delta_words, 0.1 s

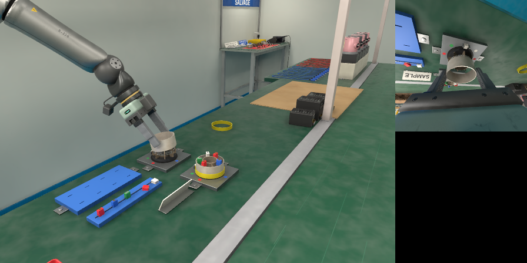R -109 314 744, 57 81 -13, 22 0 98, 71. Base. Camera 386, -1 37 93, 100 1 0

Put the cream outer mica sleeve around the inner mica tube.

R right 2 down 1 tipaway 1 tipleft 3 close 1 B500500500
